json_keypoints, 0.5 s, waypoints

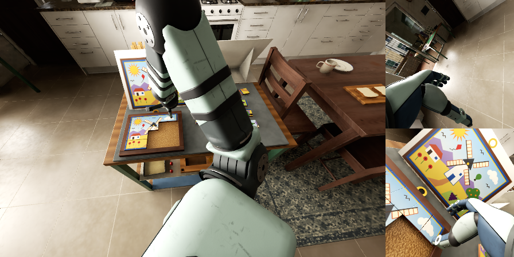R 460 -358 81, 2 -1 -100, 68 -74 2, 62, tips 12 2 104, 20 76 105, 5 76 105, -8 33 55. L 453 379 261, 0 0 -100, -99 -15 0, 81, tips 13 10 103, 18 -89 104, 3 -89 105, -11 -90 102. Base. Head -53 55. Camera 96 -57 576, 34 -46 -82, -80 -60 0
{"right": {"points": [457.0, -356.9, 201.3, 432.2, -327.9, 80.4, 487.5, -388.1, 82.3], "thumb": [12.5, 1.8, 104.5], "index": [20.2, 76.1, 105.3], "middle": [5.0, 76.3, 105.3], "ring": [-8.5, 33.5, 55.2]}, "left": {"points": [452.6, 378.3, 381.2, 403.1, 371.3, 261.1, 502.5, 386.5, 261.3], "thumb": [12.6, 10.3, 103.3], "index": [17.7, -89.0, 104.3], "middle": [3.4, -89.5, 105.3], "ring": [-10.5, -90.1, 102.1]}, "base": [0.0, 0.0, 0.000], "head": [-0.930, 0.960]}

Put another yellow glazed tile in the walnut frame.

{"right": {"points": [459.8, -359.3, 204.2, 433.3, -328.3, 84.2, 488.7, -388.8, 84.3], "thumb": [12.5, 2.4, 104.5], "index": [20.2, 76.2, 105.3], "middle": [5.0, 76.5, 105.3], "ring": [-8.4, 33.4, 55.6]}, "left": {"points": [453.0, 379.0, 380.7, 403.4, 372.0, 260.7, 502.8, 387.2, 260.8]}, "head": [-0.927, 0.960]}
